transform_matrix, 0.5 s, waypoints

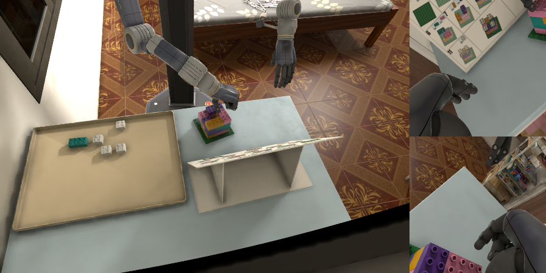R 467 201 113, 9 8 -99, -24 97 5, 23, tips 15 20 124, 15 73 125, 6 43 73, -10 42 64, -22 40 58. L 303 411 132, 0 0 -100, -100 0 0, 96, tips 15 12 123, 21 -106 124, 4 -106 125, -12 -107 122, -28 -104 102. Base. Camera 1063 81 836, -55 4 -84, 2 100 4
right matrix: -0.967 -0.241 0.087 0.467 -0.235 0.969 0.075 0.201 -0.102 0.052 -0.993 0.113; gripper: 0.023; thumb: 0.015 0.020 0.124; index: 0.015 0.073 0.125; middle: 0.006 0.043 0.073; ring: -0.010 0.042 0.064; little: -0.022 0.040 0.058
left matrix: 0.001 -1.000 -0.004 0.303 -1.000 -0.001 0.001 0.411 -0.002 0.004 -1.000 0.132; gripper: 0.096; thumb: 0.015 0.012 0.123; index: 0.021 -0.106 0.124; middle: 0.004 -0.106 0.125; ring: -0.012 -0.107 0.122; little: -0.028 -0.104 0.102
base: 0.000 0.000 0.000

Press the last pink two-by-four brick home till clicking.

right matrix: -0.996 0.046 -0.072 0.476 0.037 0.992 0.123 0.214 0.077 0.119 -0.990 0.113; thumb: 0.014 0.019 0.124; index: 0.016 0.073 0.125; middle: 0.006 0.044 0.074; ring: -0.010 0.040 0.066; little: -0.021 0.040 0.059
left matrix: 0.001 -1.000 -0.004 0.303 -1.000 -0.001 0.003 0.411 -0.003 0.004 -1.000 0.132; ring: -0.013 -0.107 0.122
